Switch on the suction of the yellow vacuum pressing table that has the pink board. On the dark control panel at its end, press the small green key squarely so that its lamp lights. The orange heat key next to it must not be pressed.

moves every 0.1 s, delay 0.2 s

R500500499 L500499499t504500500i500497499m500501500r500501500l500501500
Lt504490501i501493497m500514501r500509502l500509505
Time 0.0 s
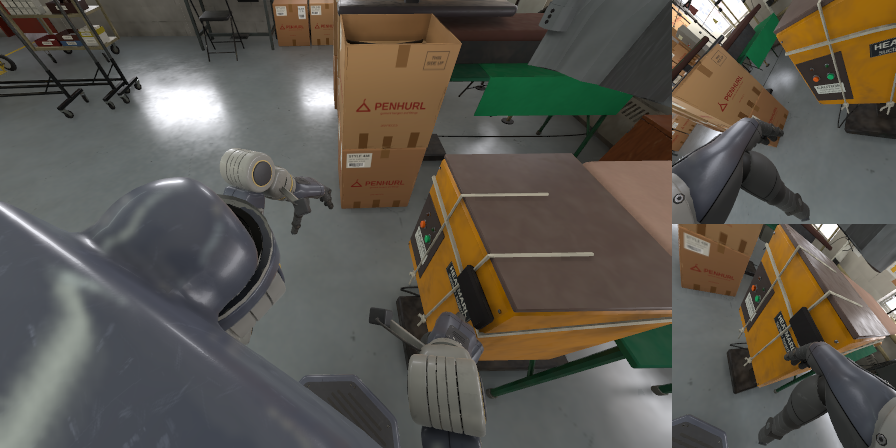C552 R545634279500600500569500572096t515488623i521606624m504606625r487607622l472604602e539637205 L485625351500600500431500428096t515512623i521394624m504394625r487393622l472396602e447632289

Lt501480503i502494497m500515501r499515503l497513506
R500499498 Lt499466503i503494498m499512502r497515502l496513505
Lt499466500i502494497m499515499r497515501l497514505
Lt503464493i501494497m500515498r498515500l498514503
Lt505465489i501494497m501514498r500515499l499514502
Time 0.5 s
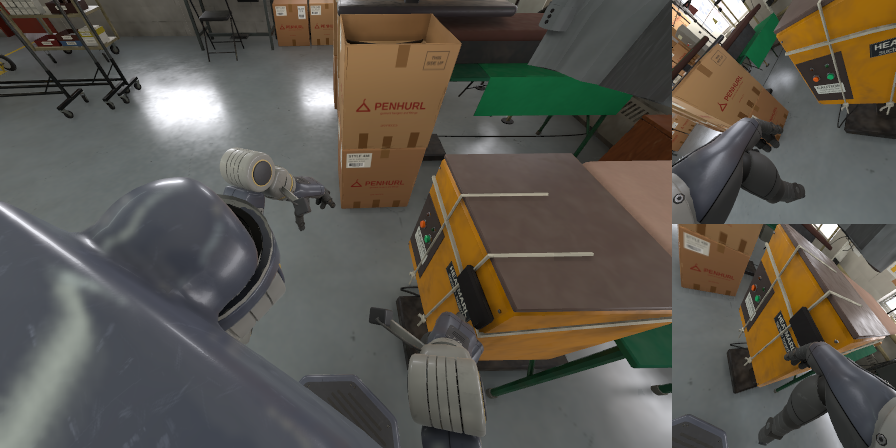C552 R545634279500600500569500572096t515488623i521606624m504606625r487607622l472604602e539637205 L485625351500600499431500428071t517485627i524388622m503410627r485409624l469413610e446632289

Lt505468484i501492495m501514496r501515498l501513501
Lt505472480m501514496r502514497l504513500
Lt505475478i500494496m501513495r502514496l505512499
Lt504480478i501491493m500513494r502513495l505512498
Li501491493m500512493r502513495l505512497
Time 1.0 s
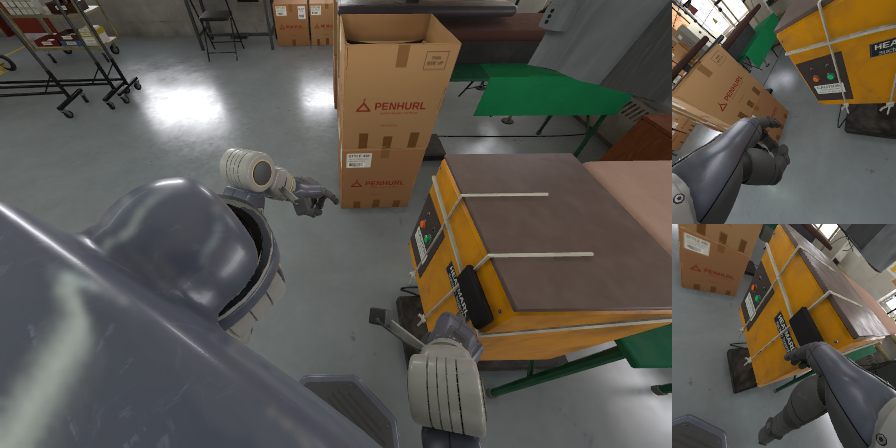C552 R545634279500600500569500572096t515488623i521606624m504606625r487607622l472604602e539637205 L485624351500600499431500428012t524433605i525378616m505435621r486434622l470435613e446632289

Li501491493m500511493r502512494l504512497
Li501490491m500511492r502512493l504511496
Lt503500500i501492492m500510492r501511492l504511495
L500499498t504500499i501493492m500509491r501511492l503511495
L500499497t504501500i500495495m498509491r502510491l505508495
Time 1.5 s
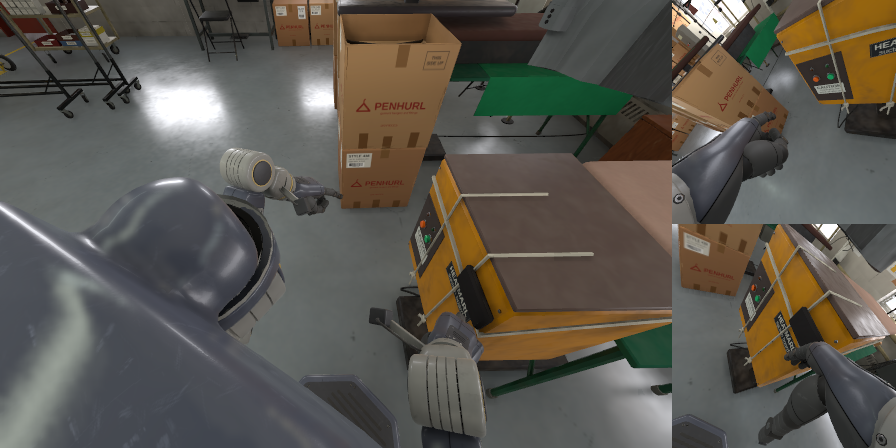C552 R545634279500600500569500572096t515488623i521606624m504606625r487607622l472604602e539637205 L485624351500600499431500428000t528417587i526363604m505454610r489455612l477453608e446632289

Lt505501500i500497497m501508490r501509491l507506496
L500499498t505501500m501507490r501508490l507505496
Lm501506490r501508490l506504496
Lt496500500m500506490r501507490l505502497
L502501499500500499500t494499500m500504490r501506490l504500498
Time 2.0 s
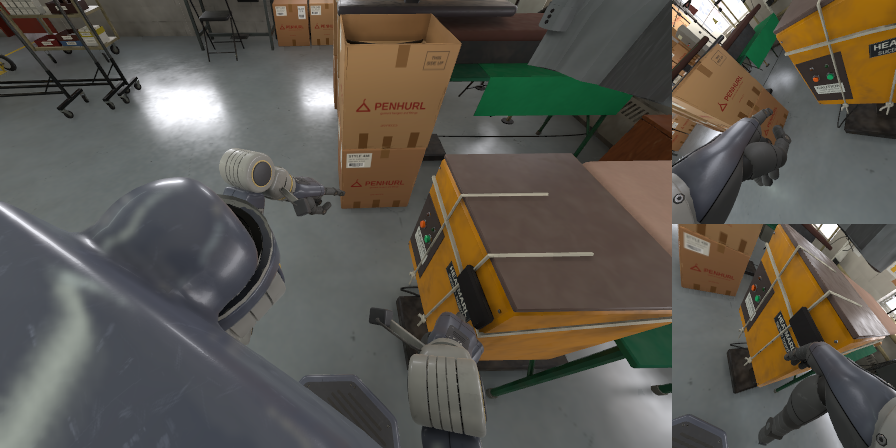C552 R545634279500600500569500572096t515488623i521606624m504606625r487607622l472604602e539637205 L485624350500600499431500428000t536417587i527357597m505467594r491470597l478465602e447632289

L507509499497501496500t494499501m500502493r500503492l504501497e513505494
L514519498493502492500t496499500m500500494r500501494e523509488
R500500499 L523530498489502487500t497499500m500499495r500500495l504500497e530510483
L529538497486502483500m500498496r500500495l504500497e531509480
L532541497485503482500t499500500m500498496r500499495l504500497
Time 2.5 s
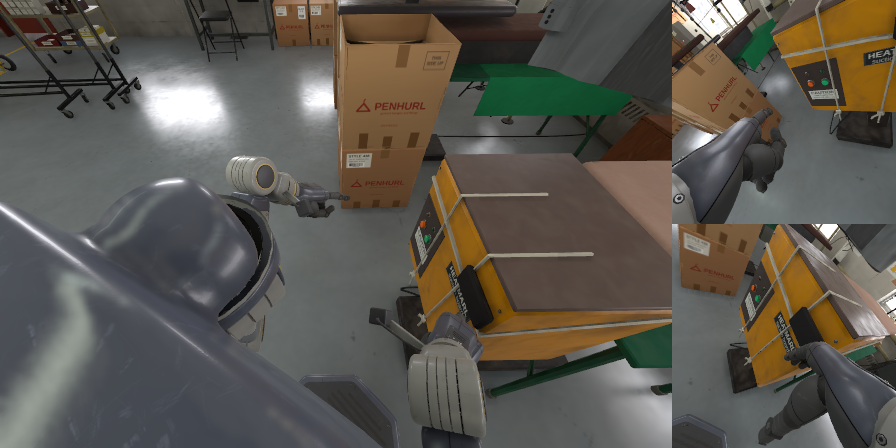C552 R545634279500600500569500572096t515488623i521606624m504606625r487607622l472604602e539637205 L490631350509599492429501429000t529417587i527357597m505472581r492477583l481468598e452634286

L532541497486503482500m500498496r500499496l504500497
L533541497486503482500m500498496r500499496l504500497
L534540497486503482500m500498496r500499496l504501496
L536538497486503482500m500498497r500499496
L537537496485503482500m500497497r500498496l504500496
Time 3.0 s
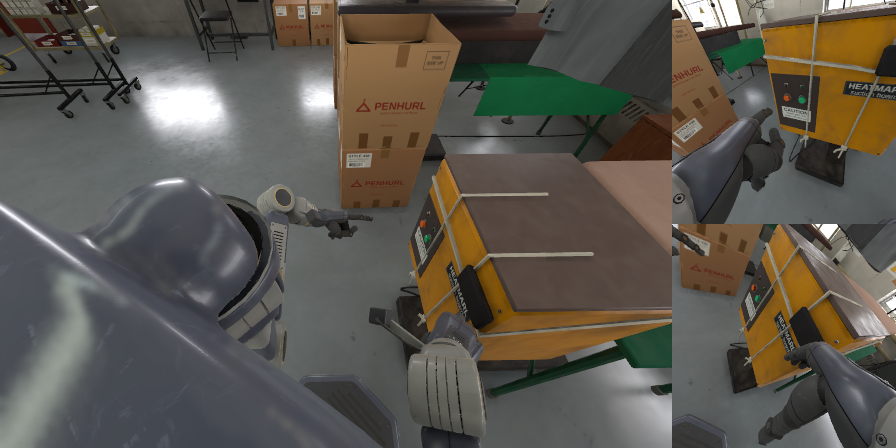C552 R545634279500600500569500572096t515488623i521606624m504606625r487607622l472604602e539637205 L509653348540584463426506433000t527416587i527357597m505468574r492475576l483469593e463637278

L539535496485503482500m500497497r499498496l504500496
L541532496486503482500m500497497r499498496l504500496
L541526497487502483500m500497497r499498496l504501496
L539520498488501484500m500497497r500498496l504501496
L535513499490501487500m500497497r500498497l504500496
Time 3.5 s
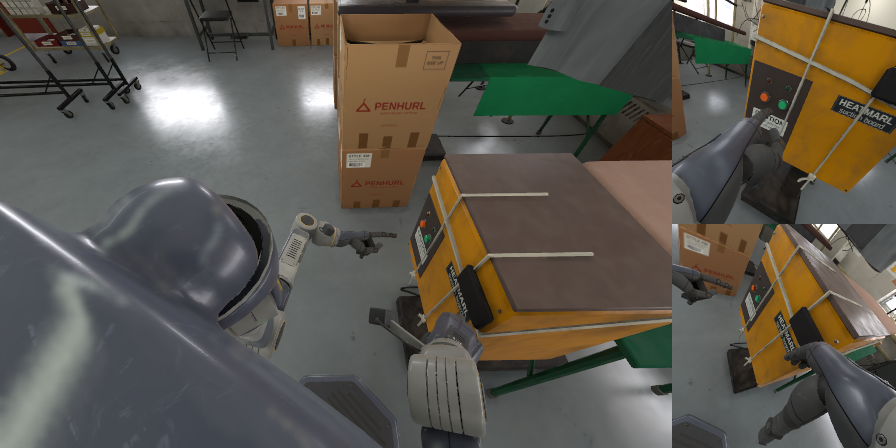C552 R545634279500600500569500572096t515488623i521606624m504606625r487607622l472604602e539637205 L531671345561552440425512435000t527416587i527357597m505464568r491472569l484470589e461636286

L531506500492501490500m500497497r500498497l504500496
L527501500496501494500r499497497l503500496
L522499499r499497497l503500496
L517499499r499497497l503500496
L514499499r499497497l503500496
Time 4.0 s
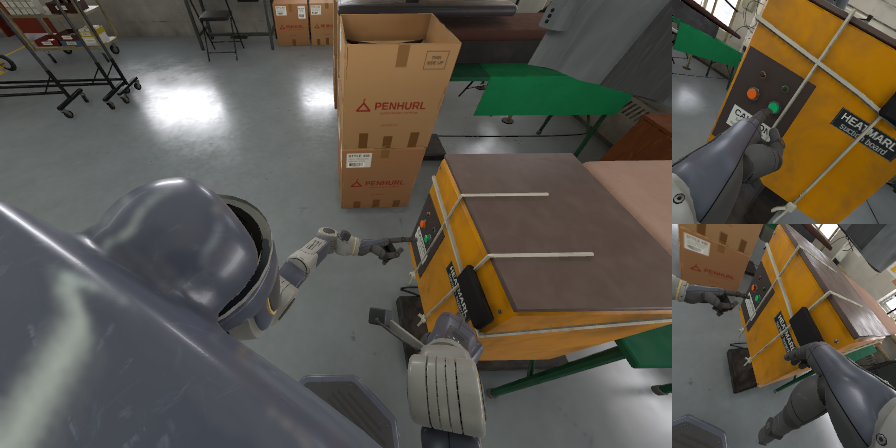C552 R545634279500600500569500572096t515488623i521606624m504606625r487607622l472604602e539637205 L549676344567530432426516434000t527416587i527357597m505459564r491467563l484471584e465632301

L512499500r499497498l503500496
L511498500r500498498l502500496
L509499499l502500496e502498505
L508499499i500499498l502500496e501498505
L507499498i500497496l501500496e502498505
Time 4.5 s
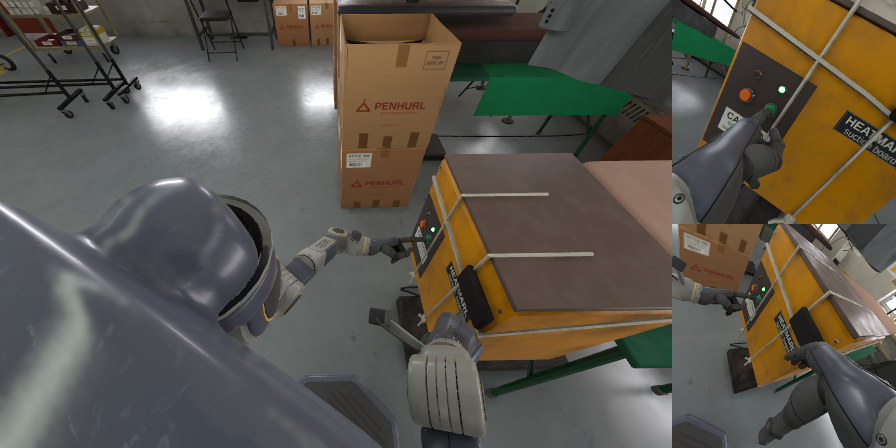C552 R545634279500600500569500572096t515488623i521606624m504606625r487607622l472604602e539637205 L556676345568530433427517434000t527416587i527358598m505459564r490462558l485472579e468631304

R502500499 Li500496494l501500496
Li500493491l501500496
R502500499 L506499498500503501500i500492490l501500496
Li500494493l501500496
Li499496496l500500496
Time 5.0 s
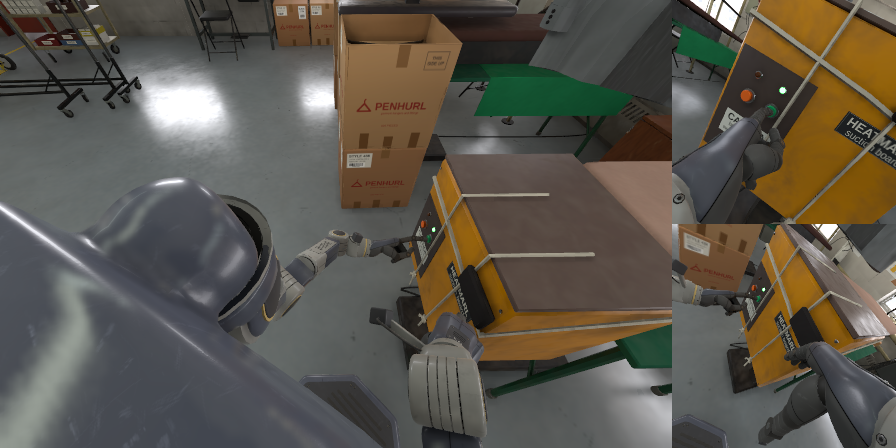C552 R546634279500600500570500572096t515488623i521606624m504606625r487607622l472604602e540637205 L557676345570529435429518432000t527416587i527358598m505459564r490462558l484472574e468632304

L502498500t496519520i497526521m500502521r499503520l496490519
L491498499t490565537i494571531m499472556r497477556l490459539
L476499496t489574532i494569528m499451555r496447559l487435530
L460496496t492564515i497525510m499443533r498433536l495439507
L450492494t496542500i500484500m500464508r500453508l500468495
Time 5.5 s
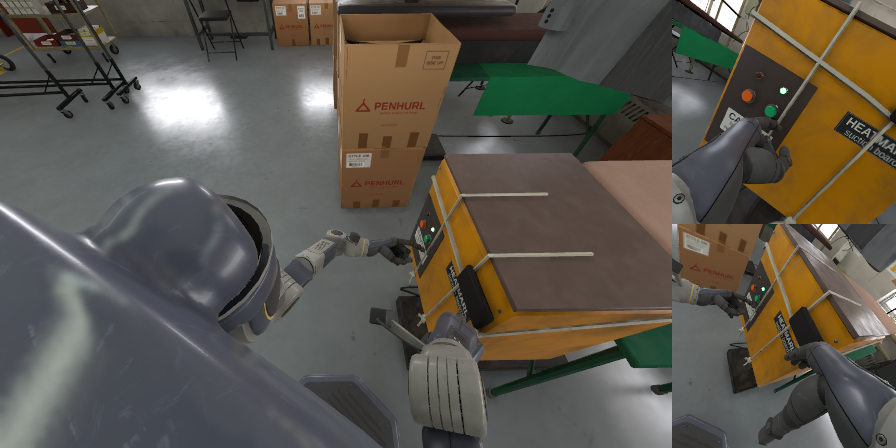C552 R545634279500600500569500572096t515488623i521606624m504606625r487607622l472604602e539637205 L553676345569530434428517433014t521455619i522403624m505449608r489456602l473448606e467632303

L449486490i501477497m500480500r501479499l502486494
L455481487t499511497i501485496m500488499r500492499l501493497
L467480487t500504499m500493500
L477483489
L488489493
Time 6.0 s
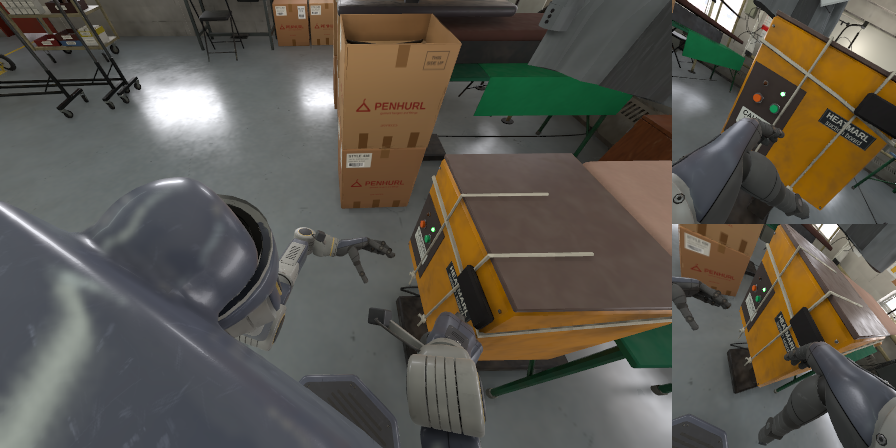C552 R545634279500600500569500572096t515488623i521606624m504606625r487607622l472604602e539637205 L529670341568530433427517433096t515511623i521397625m504395625r488394622l472397603e460635289

L496496497
hold
hold
hold
hold
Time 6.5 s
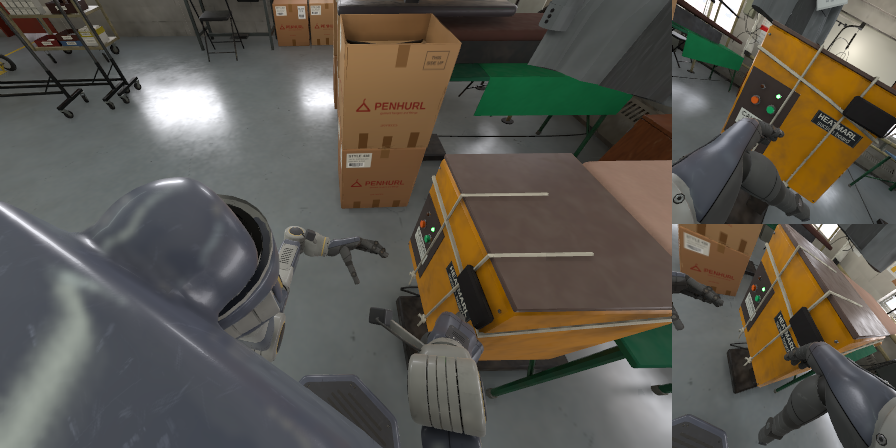C552 R545634279500600500569500572096t515488623i521606624m504606625r487607622l472604602e539637205 L524666338568530433427517434096t515512623i521396625m504394625r488393622l472395602e461636284

hold
L500499499
hold
hold
hold
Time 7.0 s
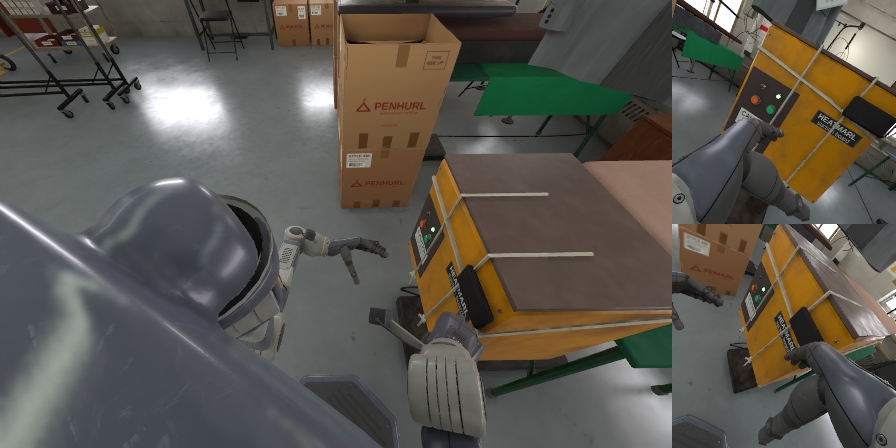C552 R545634279500600500569500572096t515488623i521606624m504606625r487607622l472604602e539637205 L524666338567530433427517434096t515512623i521396625m504394625r488393622l472395602e461636284

hold
hold
hold
hold
hold
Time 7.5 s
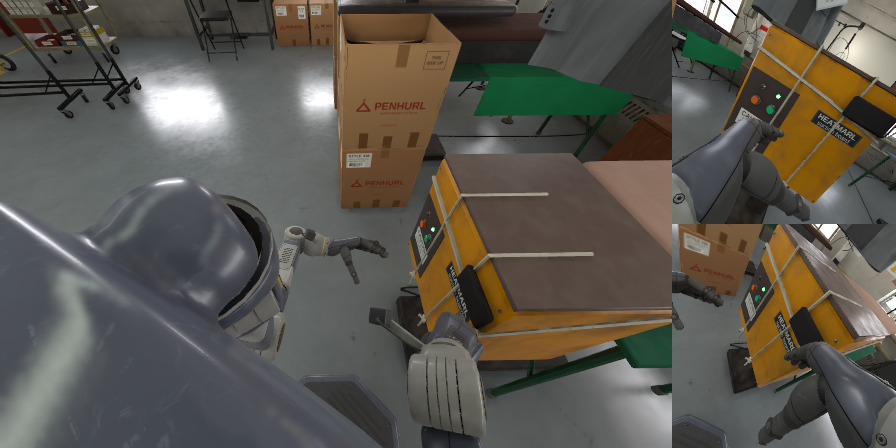C552 R545634279500600500569500572096t515488623i521606624m504606625r487607622l472604602e539637205 L524666338567530433427517434096t515512623i521396625m504394625r488393622l472395602e461636284

done
